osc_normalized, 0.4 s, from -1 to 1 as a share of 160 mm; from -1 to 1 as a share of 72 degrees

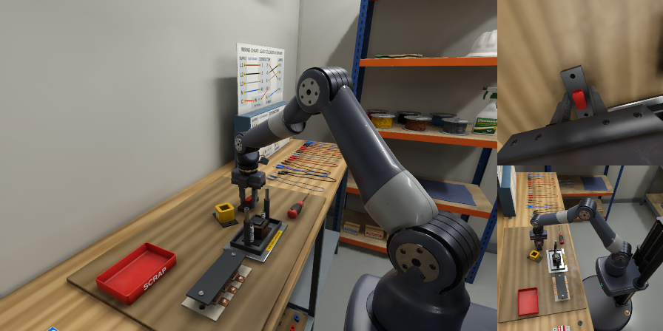R 542 -267 33, 0 0 -100, -100 4 0, 34. Base. Camera 194 477 489, 39 -85 -36, -91 -42 -1

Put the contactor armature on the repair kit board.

[-0.004, -0.001, -0.049, 0.000, 0.000, 0.000, 1.00, 0.000, 0.000, 0.000]
